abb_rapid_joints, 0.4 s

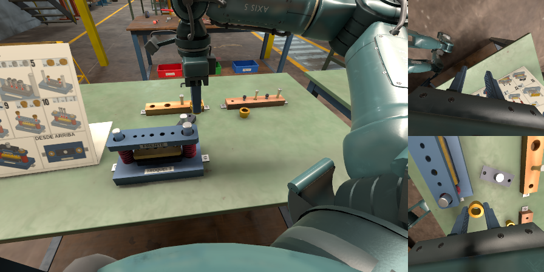R joints 117 50 -101 105 -71 96 -11, 429 -226 143, -1 -1 -100, 91 -42 0, 32. L joints 137 65 -107 99 113 -113 -35, 389 360 239, 0 0 -100, 94 34 0, 40. Torso joints 298. Base. Head -32 43. Camera 100 -44 381, 62 -39 -68, -53 -85 0
T_ROB_R: MoveAbsJ [117.0,50.3,-100.7,105.3,-70.8,96.2,-11.1], vmax, fine, tool0;
T_ROB_R: g_MoveTo 31.8;
T_ROB_L: MoveAbsJ [136.6,65.4,-106.8,98.9,113.2,-112.7,-34.6], vmax, fine, tool0;
T_ROB_L: g_MoveTo 39.9;
Set_torso [297.6];
Set_base [0.0,0.0,0.0];
Set_head [-32.0,43.0];

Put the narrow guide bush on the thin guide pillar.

T_ROB_R: MoveAbsJ [117.1,31.1,-97.7,92.9,-66.5,95.9,-4.0], vmax, fine, tool0;
T_ROB_R: g_MoveTo 22.2;
T_ROB_L: MoveAbsJ [136.5,65.4,-106.8,98.9,113.2,-112.7,-34.6], vmax, fine, tool0;
Set_base [0.1,0.2,0.0];
